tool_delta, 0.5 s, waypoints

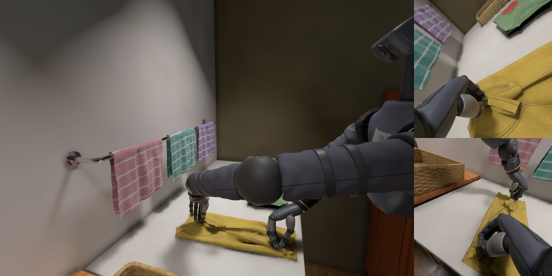R 225 461 600, -14 91 -39, -97 -5 22, 0, tips 16 47 121, 19 61 126, 4 54 124, -12 51 122, -28 53 109. L -31 457 749, -10 99 4, -11 3 -99, 0, tips 18 -48 121, 18 -60 126, 4 -50 124, -12 -49 122, -27 -51 109. Base. Camera 492, 0 18 98, 100 3 0

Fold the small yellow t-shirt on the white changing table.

R500498501500500500517t498483504i502501499m500508501r500510500l500511500 L500500500500499499515t497517503i503501499m500489502r500490500l500490500
